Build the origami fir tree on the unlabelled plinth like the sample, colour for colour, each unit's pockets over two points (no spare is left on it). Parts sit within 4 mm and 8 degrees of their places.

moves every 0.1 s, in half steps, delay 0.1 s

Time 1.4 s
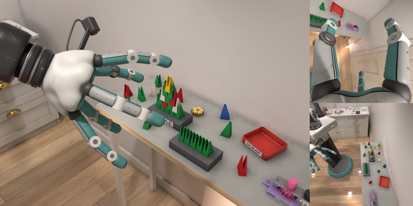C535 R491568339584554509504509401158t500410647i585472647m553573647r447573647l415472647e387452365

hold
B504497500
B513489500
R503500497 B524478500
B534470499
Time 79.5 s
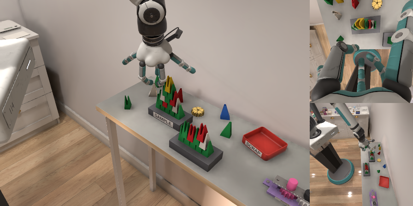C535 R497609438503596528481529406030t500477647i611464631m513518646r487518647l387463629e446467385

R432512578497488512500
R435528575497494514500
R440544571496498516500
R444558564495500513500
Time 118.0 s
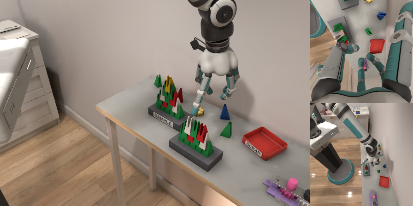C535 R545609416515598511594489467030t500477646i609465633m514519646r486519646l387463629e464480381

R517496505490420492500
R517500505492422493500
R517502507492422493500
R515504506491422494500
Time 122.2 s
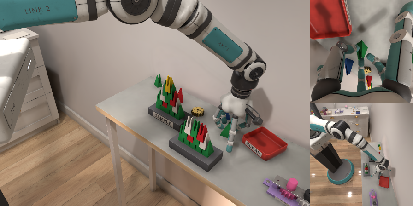C535 R561653428494599513414488549030t500477646i609465633m513519646r486518646l387463629e485534389

hold
Rt500505500m497496500r503496500
Rt500505500m497496500r503496500
Rt500505500m497496500r503496500
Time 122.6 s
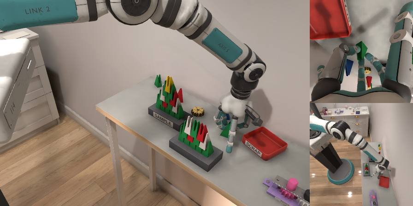C535 R561653428494599513414488549019t500483647i609465633m510515647r489515647l387463629e485534389

Rt500499500m500499500r503496500
Rt500503498i503499497m498497498r502498498l501500501
R496490499t500506496i500499500m497495496r503496496l505502505
R499480497i497500502m497496497r502497497l506502505
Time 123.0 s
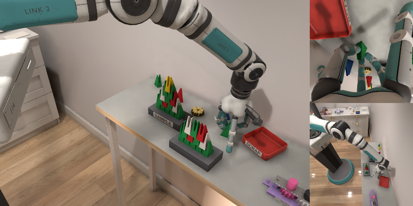C535 R561653428494599513414488549016t500484647i609465633m509513647r491512647l388463629e485534389

R501468492500506500500t500507497i496501503m498496498l506502505
R503460482500514500500i496502504l506502505
R507446471499528497500i494502505r500497499l506502505
R509434461498544495500m499495498l506502505
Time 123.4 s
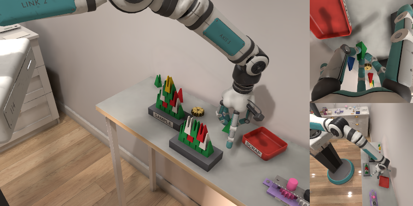C535 R561646425495599514418488556015t500485646i605466636m509513646r492512646l395466636e485528388

R507420451499558493500i498501502l504501503
R502414447499568491500l501500500
R492412449501572492500
R482416454502574494500
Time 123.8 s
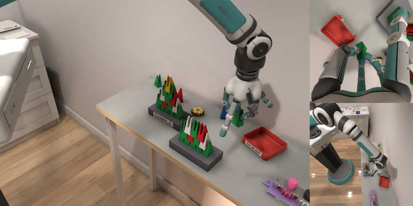C535 R563629415508599513451493587015t500485646i601467639m509513646r491512646l401467640e481508383

R469422460503574497500
R456432465504574500500
R442444473504574501500
R433456480505574504500
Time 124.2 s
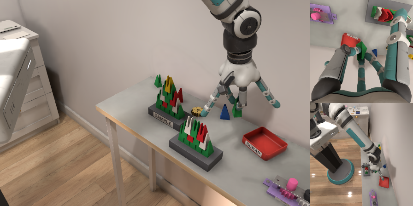C535 R556612407516598509506490599014t500485646i601467639m509513646r491512646l403468642e472488378

R427470488506572507500
R425486494506568507500
R429506495504556506500
R437522496502540505500
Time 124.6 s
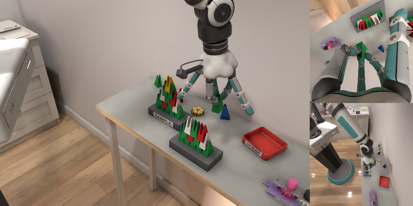C535 R540608405516599504556487582014t500485646i601467639m509513646r491512646l403468642e461476377

R458528498501524503500
R477526499502510501500
R487520499
R494514498i501499499m499494498r500496499
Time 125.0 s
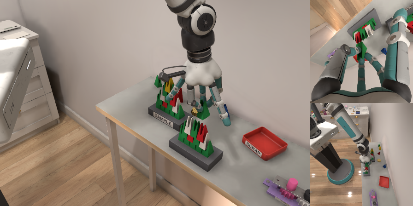C535 R532614405515599503568487572014t500485646i601467639m509513646r491512646l403468642e459475379

R497508497
R499504497500500500500
R499502497
hold
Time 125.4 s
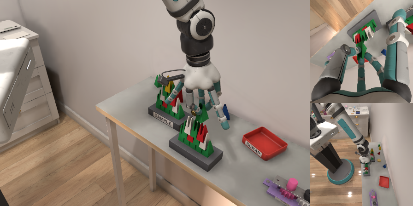C535 R531616404515599503568488572014t500485647i600467640m509512647r491512646l403468642e461476379

hold
R496500499500494500500
R496506500500490500500
R496516500500492500500
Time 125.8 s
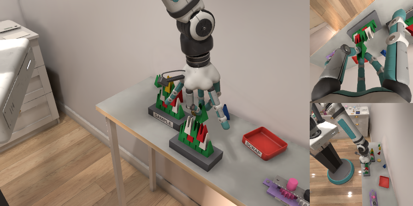C535 R531616405515599503566488574014t500485647i600467640m509512647r491512646l403468642e461476379

R498526499
R499530497
R499528497
R497524497
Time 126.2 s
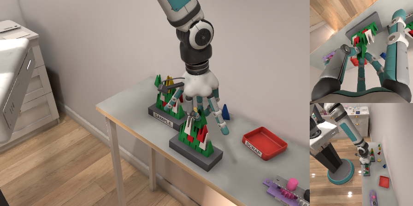C535 R531623405514599503564488576014t500485647i600467640m509512647r491512646l403468642e464479380

R496520499
R498516499
R499508497
hold
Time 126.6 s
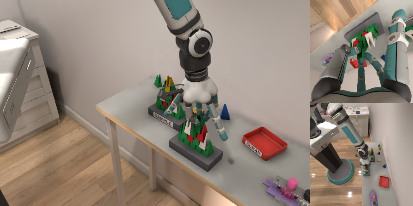C535 R531627405514599503564488576014t500485647i600467640m509512647r491512646l403468642e466482381

R497500497
hold
hold
Rm500494497r500497499
Rt500505497i502500499m500496498r500498499l496499497
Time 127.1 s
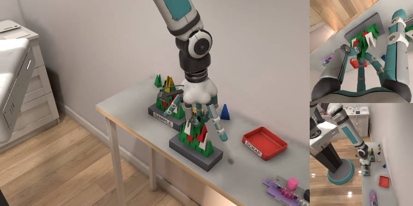C535 R531627405514599503564488576014t500485647i600467640m509512647r491512646l403468642e466482381

Rt500502499i501500500m500499499r500499499l499500499
Rt500499500m500501500r500501500l499500500
Ri499500500
Rt500499500m501501500r499501500
Rt500499500
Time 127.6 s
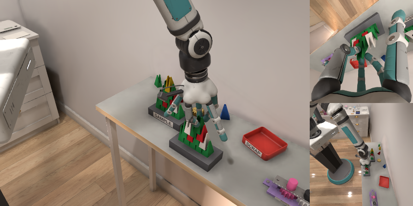C535 R531627405514599503564488576017t500484647i598468641m509514647r491513646l403468642e466482381

Rt500497500i504499498m502502500r498502500
Rt500493500i509497494m504504500r496505500l494498496
Rt500494500i507498495l490497493
Rt500497500i510497492l488496491
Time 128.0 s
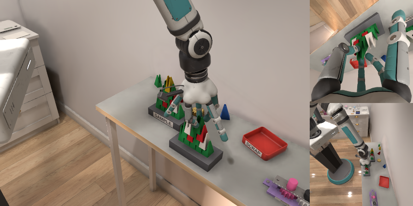C535 R531627405514599503564488576024t500479647i601467639m512516647r489516646l400467640e466482381

Ri510497492l491497493
Rm500501500l493498494
R499496497i506498495
R499484497l497499497
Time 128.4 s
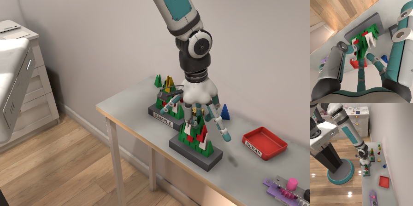C535 R531627405514599503564488576029t500477647i611464631m513518647r487518646l390464632e466482381

R499470497
R499458497
R499454497l498499498
R499458497i501500499l497499497
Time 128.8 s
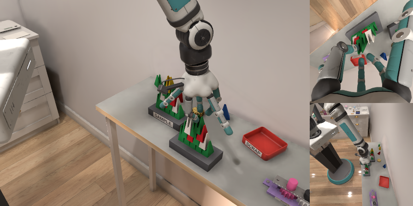C535 R531620405515599504564488576029t500477647i612464630m513518647r487518646l389464631e463479380

R498466499
R498480499l499500499
Ri502499498l499500499
Rl498500498
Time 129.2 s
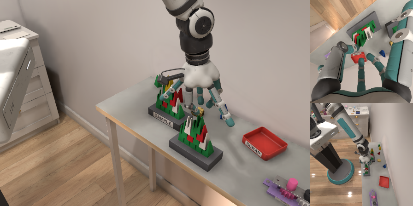C535 R531615405514599503564488576029t500477647i611464631m513518647r487518646l389464631e460475379

R499498497i502499498
Rt500489499i504499495m496495500r498503500l495499495
Rt500488500i496501503m493490495l501500500
Rt500487500i488504510m492489493l512504510
Rt500484501i488504510m492489493l512503509
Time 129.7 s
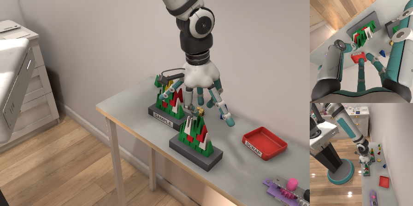C535 R531615405514599503564488576033t500470646i612464630m511515646r486520646l389464631e460475379

Rt500483500i487504509m493490492l513504509
Rt500483500i487504508m493490491l508502505
Rt500486499i486504508m493490491l502501501
Ri486505507m494491490
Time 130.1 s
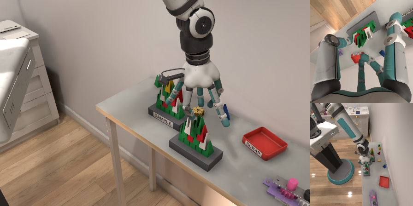C535 R531615405514599503564488576036t500451647i593470645m501502637r485521646l407470644e460475379

Rt500496500i486505506m494492490
Ri485505505m494492490
Ri485505505m495493489
Ri485505504m495493489
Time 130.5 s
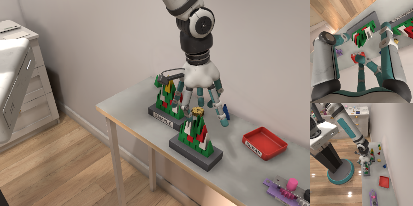C535 R531615405514599503564488576046t500443647i576475652m494492625r485521646l409471646e460475379

Ri485505503m495493489
Ri490503502m496494488
R496494505500502500500i494502501m497496490
R490488515501506498500t500502499i495501500m498498492
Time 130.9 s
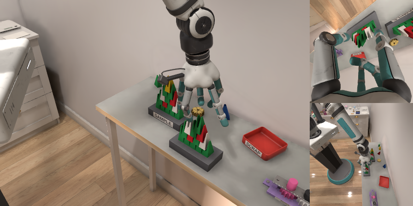C535 R531615405514599503564488576053t500443647i559481657m489484613r485521646l409471646e460475379

R481484536504514495500t500503499i497501500m499499494
R476482555509522495500t500504498i497501500m500500494
R470480574514532493500t500505498i496502500m500500495
R468478586522540489500i495502500m500500495
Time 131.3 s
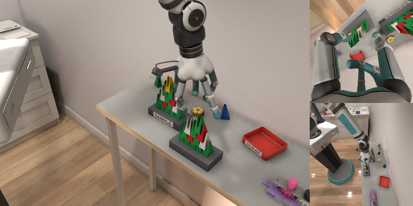C535 R528612413517598505571484568053t500446646i555482657m487482603r485521646l409471646e456473382

R464480591525542491500t500504498m500500495
R463480593526540493500t500501499i496501500m500500495l495498497
R462482595526536495500t500501499i496501499m501500495
R462482595526534500500t500499500m501501496
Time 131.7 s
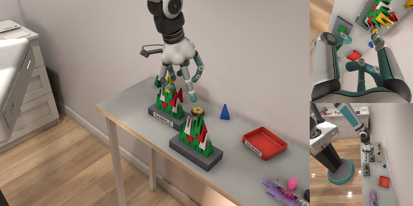C535 R520608434527595514587469539049t500451644i550484657m487482597r485521646l409471646e449470388

R462486595525534501500t500493503i497501499l497499498
R464490595521536502500t500492503i495501499
R465496598517536505500i494502499
R465502598515534506500i494502499
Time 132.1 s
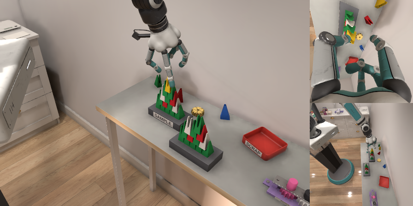C535 R512605456532592523593465509052t500445646i546485656m488483593r485521646l408470645e443470396

R468508597509530506500i495502499
R470514596505526504500i496501499
R473522595501520503500i496501498
R476532594495512502500i496501498
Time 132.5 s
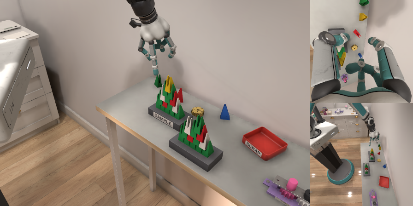C535 R506607479534592521594469485054t500443646i539487654m488483593r485521646l409470645e441477408

R480544589492506503500i496501498
R482556583493502501500i496502498
R486568574494500500500i496502498
R488576562494500500500i496502498
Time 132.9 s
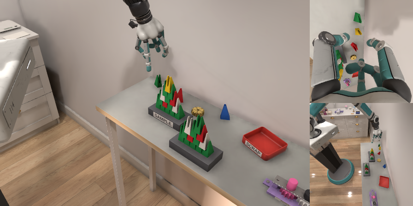C535 R501617499533593514593470481054t500443646i534489652m488483593r485521646l409470645e441493423

R492578546i496501498
R494576532500500500500i496501497
R495564517i496501497
R497546507i496501497
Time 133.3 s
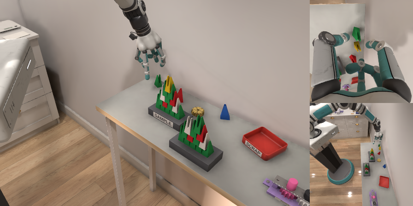C535 R499635511533594510593469481054t500443646i529491650m488483593r485521646l409470645e441513432

R499528502
R500518500
R499514497
R499510497
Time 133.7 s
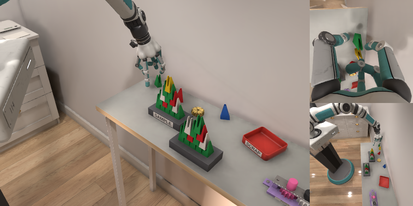C535 R499643512533594510593469481054t500443646i526492647m488483593r485521646l409470645e442521434

hold
hold
hold
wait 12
R499510497l498499499
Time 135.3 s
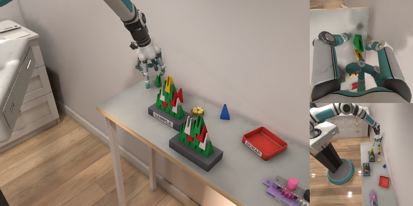C535 R499645512533594511593469481054t500443646i526492647m488483593r485521646l409470645e442522434

R497522497
R497528497
R497524501l498499499
R498522499l498500499
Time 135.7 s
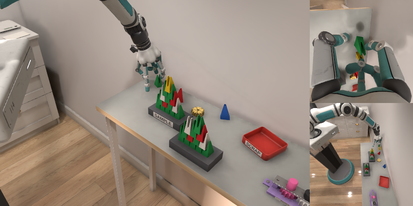C535 R499649512533594510593469481054t500443646i526492647m488483593r485521646l407470645e442525435

R499514497
R499506497l498500499
R499502497l498499499
hold
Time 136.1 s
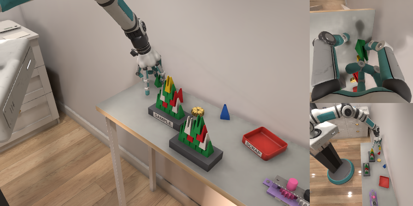C535 R499653513533594510593469481054t500443646i526492647m488483593r485521646l406470644e443529436

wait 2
Rl498500499
Ri498501500r501498500
hold
Ri498501500l499500500
Ri498501500r502498500
Ri498501500l501500501
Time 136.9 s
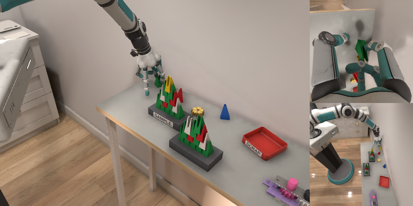C535 R499654513533594511593469481052t500443646i524492647m488483593r485520646l404469643e443529436

Ri498500500r502498500l503501502
Ri498500500r501498500
Ri498500500r501498500l500499500
Ri498501500r501498500l498499499
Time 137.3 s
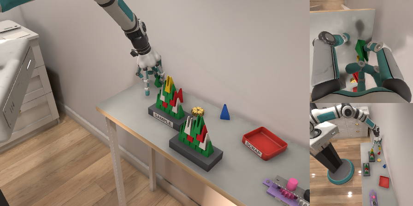C535 R499654513533594511593469481051t500443646i522493647m488483593r487518647l406470644e443529436

Ri498501500r502498500
Ri498501500
Ri498501500r502498500l501500500
Ri498501500r501498500
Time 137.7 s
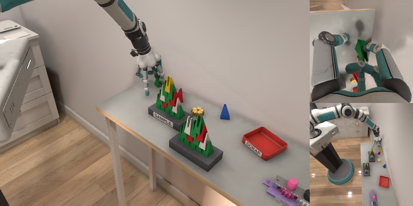C535 R499654513533594511593469481049t500443646i520494647m488483593r489516647l405469643e443529436

Ri498501500r501498500l502501501
Ri498501500r501498500l505502503
Ri498500500r501498500l505502503
Ri498500500r501498500
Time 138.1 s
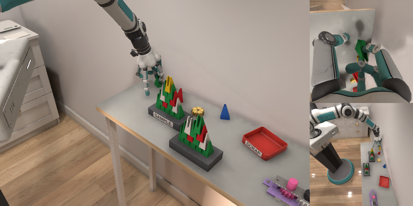C535 R499654513533594511593469481047t500443646i518495647m488483593r490514647l408470645e443529436

Ri498500500r502498500l501500501
Ri498501500
Ri498501500r502498500
Rl498499499
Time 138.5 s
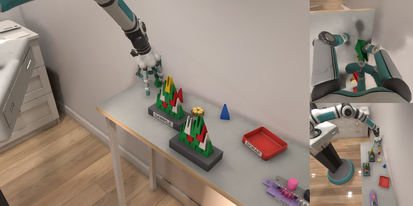C535 R499654513533594511593469481046t500443646i516495647m488483593r491512647l410471646e443529436

R497496497i498501500
R497488497
R499474497l498500499
R500452496l498500499
